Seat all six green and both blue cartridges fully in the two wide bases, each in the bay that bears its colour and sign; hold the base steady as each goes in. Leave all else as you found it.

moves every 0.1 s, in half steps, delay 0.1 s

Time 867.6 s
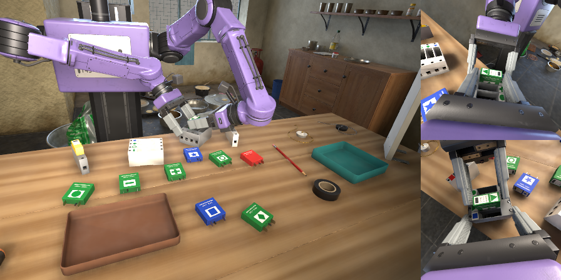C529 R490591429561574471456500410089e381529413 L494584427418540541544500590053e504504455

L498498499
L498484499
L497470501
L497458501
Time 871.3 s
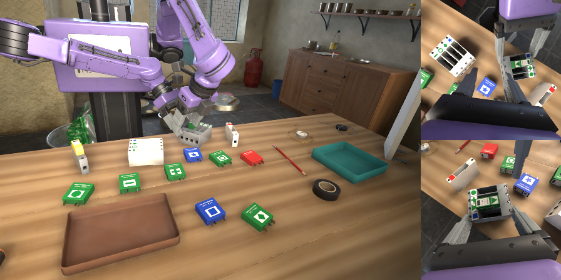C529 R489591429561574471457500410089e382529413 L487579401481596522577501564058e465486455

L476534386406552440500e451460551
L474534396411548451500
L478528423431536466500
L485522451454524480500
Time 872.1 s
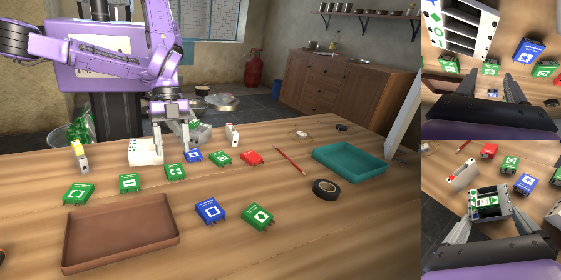C529 R490591429561574471456500410089e381529413 L483586381514593465593499536058e456481461

hold
L500512500499500502500
L499526502
L499544502
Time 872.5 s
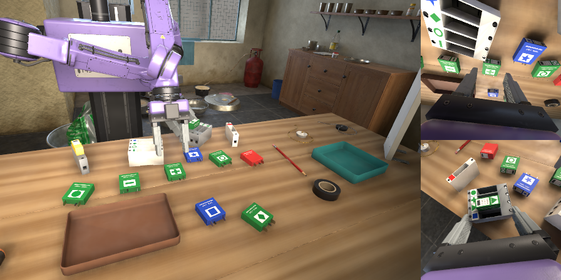C529 R489591429561574471456500410089e381529413 L483587381514593465593500536058e457481461

L499552502
L500552500
L500544500
L500530500
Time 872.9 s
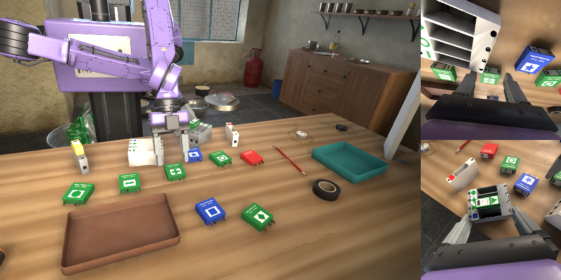C529 R489591429561574471456500410089e381529413 L483595381513593465593500536058e458484457

L500516500500502500472
hold
hold
hold
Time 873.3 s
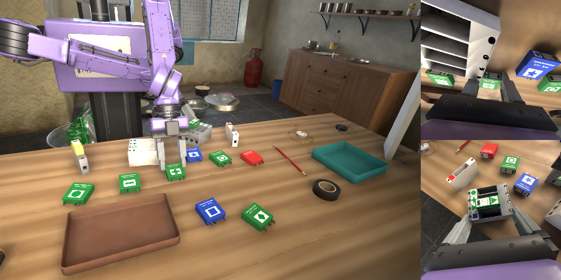C529 R490591429561574471456500410089e381529413 L483597381513593465593500535044e459485456

L500498500
L500486500
L501468503
L504434508503496503500
L510406520513492506500
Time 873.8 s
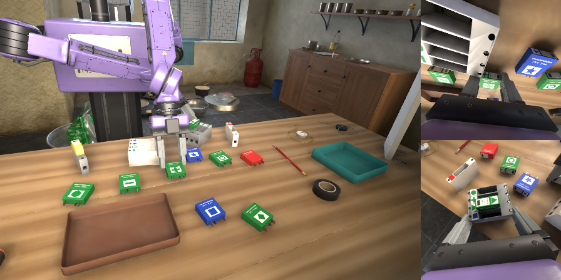C529 R490591429561574471457500410089e381529413 L483593381513593465593500536044e459483458

L526384549533482515500
L539380583555472525500
L548390618576460539500
L550408638588452551500
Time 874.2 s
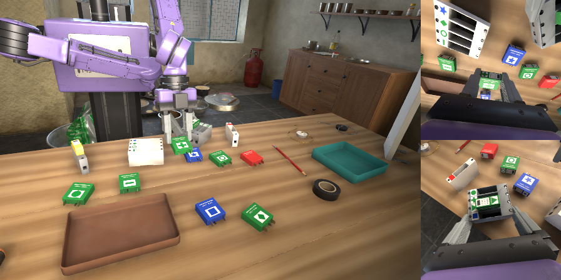C529 R489591429561574471457500410089e381529413 L488575392504599488588502548044e462477466

L544438642593448562500
L538466636594446572500
L531488620589448579500
L526496602583448585500
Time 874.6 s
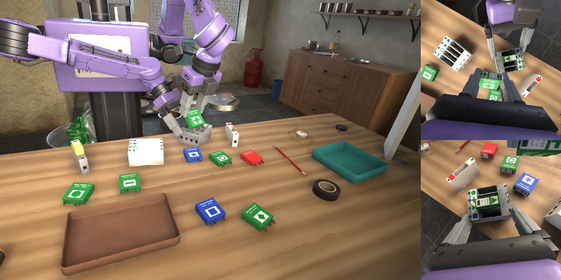C529 R489591429561574471456500410089e381529413 L493567413466589531569502572044e481481464

L526500579570450585500
L526500560559454580500
L524502540542466563500
L518502523526478543500
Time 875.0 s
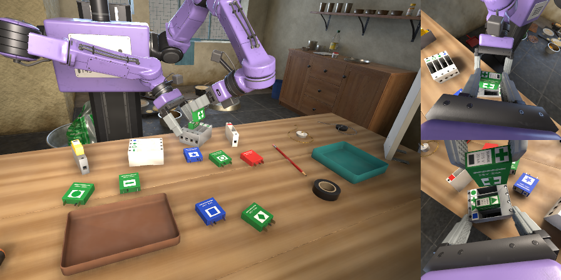C529 R490591429561574471456500410089e381529413 L497567424424551541548501588044e504494464

L509502511
L503500503506494508500
L499500502503498503500
hold
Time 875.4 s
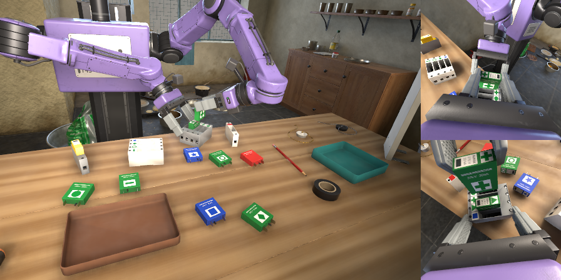C529 R490591429561574471457500410089e382529413 L498568425418541539543500590044e509498465

L500500500
hold
hold
L498506499
L498514499500498500500
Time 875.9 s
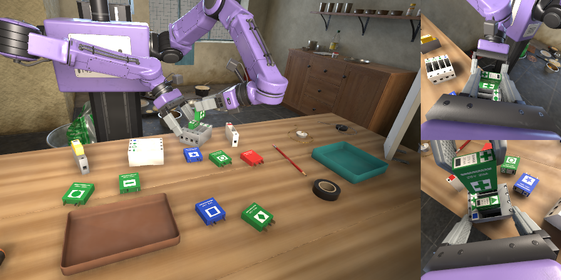C529 R490591429561574471457500410089e381529413 L498568425418541539543500590044e509499465

L498522499
L500526500
L500530500
L500530500
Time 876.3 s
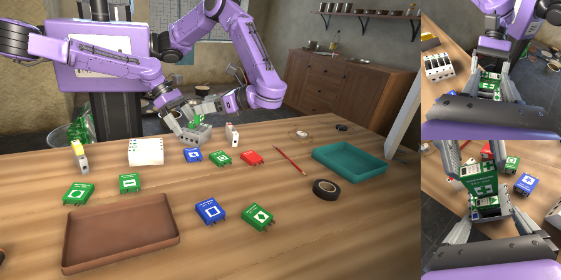C529 R490591429561574471456500410089e381529413 L498571425417541539543500590044e509500463

L500532500
L500530500
L500530500e493514483
L499530502
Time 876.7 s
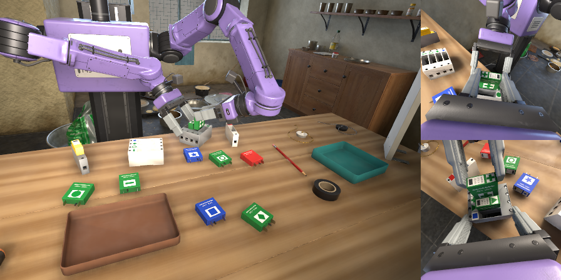C529 R490591429561574471456500410089e381529413 L498576425417541539543500590044e510503461

hold
L500522500
hold
hold
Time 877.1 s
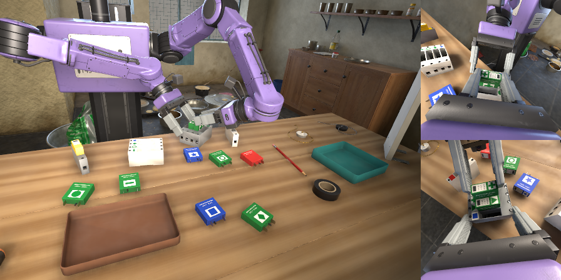C529 R490591429561574471457500410089e381529413 L498579425417541539543500590044e509504459

R499500502500502500500
hold
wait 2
L500510500
L501520498
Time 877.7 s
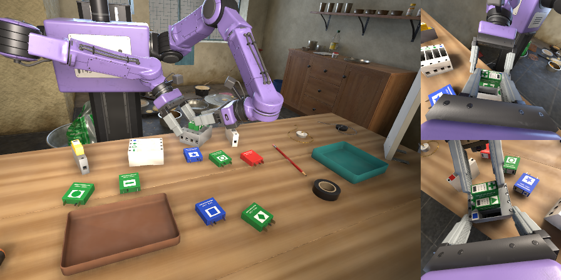C529 R490591429561574471456500410089e382529413 L498579425418541539543500590044e509504459

L501530498
L501534498
L500532500
L500532500
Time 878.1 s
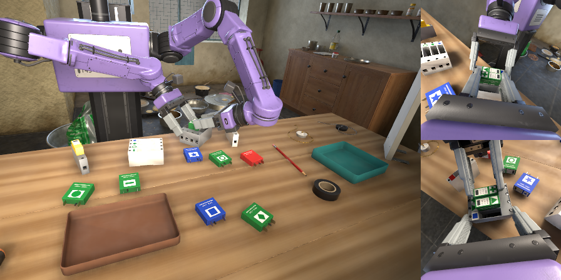C529 R490591429561574471456500410089e382529413 L498583425418540540544500590044e509507458

L501530498
hold
hold
hold
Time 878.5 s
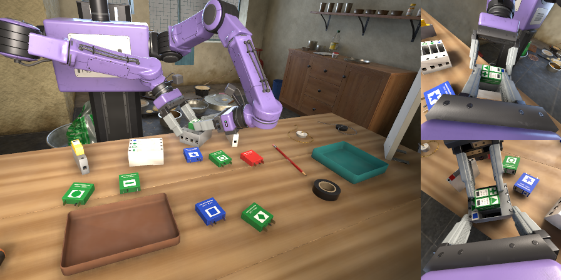C529 R490591429561574471456500410089e382529413 L498584425417539539543501590044e510508457

hold
L501510498
L500500500499498496514
hold
L500498500
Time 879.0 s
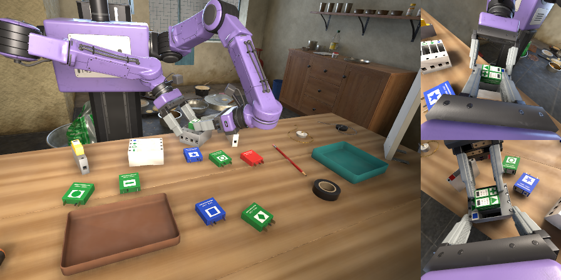C529 R490591429561574471456500410089e382529413 L498584425417539539543500590057e510508458

hold
hold
L501500498e516502514
Le538512530
